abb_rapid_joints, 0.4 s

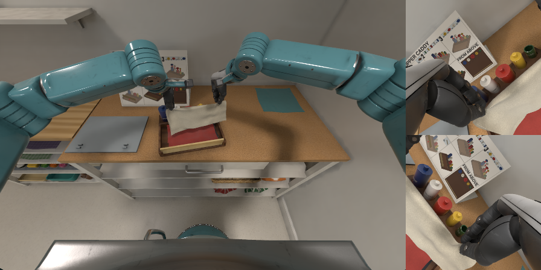R joints 100 28 -91 93 66 -63 47, 578 -57 1029, 1 0 -100, 91 42 1, 0, tips 15 33 124, 21 45 124, 7 44 124. L joints 90 32 -78 109 50 -95 80, 535 119 1032, 0 0 -100, -99 -16 0, 0, tips 15 -39 124, 22 -46 124, 3 -44 124. Torso joints 310. Base. Head 0 52. Camera 142 0 1359, 62 0 -79, 0 -100 0
T_ROB_R: MoveAbsJ [99.5,27.6,-90.7,92.6,65.9,-62.8,46.7], vmax, fine, tool0;
T_ROB_R: g_MoveTo 0.0;
T_ROB_R: Set_thumb [14.7,33.0,123.7];
T_ROB_R: Set_index [21.2,45.0,123.7];
T_ROB_R: Set_middle [6.7,43.5,123.7];
T_ROB_L: MoveAbsJ [89.8,32.1,-77.7,108.7,49.6,-94.6,80.2], vmax, fine, tool0;
T_ROB_L: g_MoveTo 0.0;
T_ROB_L: Set_thumb [14.7,-38.5,123.5];
T_ROB_L: Set_index [21.5,-46.3,124.3];
T_ROB_L: Set_middle [3.0,-44.4,124.4];
Set_torso [310.3];
Set_base [0.0,0.0,0.0];
Set_head [0.1,52.0];

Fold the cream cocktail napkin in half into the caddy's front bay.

T_ROB_R: MoveAbsJ [98.0,27.5,-92.9,99.6,60.4,-64.0,56.0], vmax, fine, tool0;
T_ROB_R: Set_thumb [17.1,54.5,115.9];
T_ROB_R: Set_index [18.8,32.0,116.8];
T_ROB_R: Set_middle [5.5,38.0,120.4];
T_ROB_L: MoveAbsJ [86.8,37.0,-78.7,114.7,47.6,-93.1,80.8], vmax, fine, tool0;
T_ROB_L: Set_thumb [18.1,-58.6,115.3];
T_ROB_L: Set_index [19.1,-32.6,117.4];
T_ROB_L: Set_middle [4.5,-38.8,121.1];
Set_head [0.0,52.0];
